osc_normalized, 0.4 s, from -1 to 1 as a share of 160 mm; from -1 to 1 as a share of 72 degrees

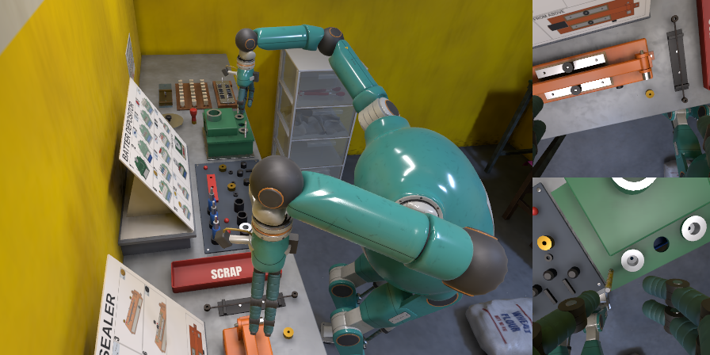R 528 -357 193, 0 -1 -100, -16 -99 1, 36, tips 0 -27 146, 12 26 147, -12 26 147. L 393 464 302, 0 0 -100, 0 -100 0, 126, tips 0 75 145, 12 -74 147, -12 -74 147. Base. Camera 397 858 862, 2 -78 -63, -99 -8 7

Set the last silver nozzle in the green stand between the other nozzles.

[-0.088, 0.645, 0.036, 0.003, -0.002, 0.058, 0.43, 0.000, 0.000, 0.000, 0.000, 0.000, 0.000, 0.000, 0.000, 0.000, 0.000, 0.000, 0.000, 0.000, 0.000, 0.000, -1.00, 0.000, 0.000, 0.000, 0.000, 0.000, 0.000, 0.000, 0.000, 0.000, 0.000, 0.000, 0.000]
